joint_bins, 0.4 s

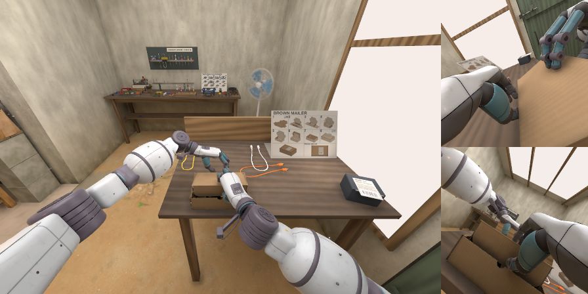R joints 53 36 -50 127 -17 -55 58, 696 -12 934, 67 20 -72, 69 20 70, 39, tips 21 27 153, 29 88 155, 6 86 154. L joints 90 25 -60 60 117 -67 -62, 848 1 888, -13 -40 -91, -14 91 -38, 25, tips 21 -36 153, 30 -81 154, 6 -81 155. Torso joints 436. Base. Head 0 31. Camera 226 0 1413, 85 0 -52, 0 -100 0

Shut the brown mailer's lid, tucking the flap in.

146 128 125 132 175 96 109 54 128 128 128 129 127 128 128 128 128 128 128 128 128 128 128 128 53 128 128 128 128 129 128 128 128 128 128 128 128 128 128 128
